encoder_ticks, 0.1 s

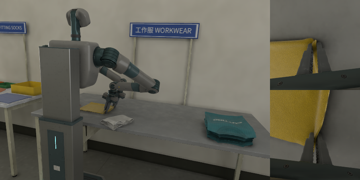R joints 53 39 -92 127 -129 69 92, 387 -67 816, 1 32 -95, -4 -95 -32, 7. L joints 81 -11 -120 68 88 -79 -99, 560 -77 817, 1 32 -95, -3 -95 -32, 11. Torso joints 796. Base. Camera -1045 -733 1375, 94 26 -22, 28 -96 5
2654,2488,997,3493,581,2835,3096,7,2968,1920,682,2822,3052,1154,917,11,796,0,0,2048

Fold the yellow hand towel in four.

2652,2488,997,3490,581,2830,3094,6,2965,1919,679,2817,3052,1152,914,6,795,0,0,2048
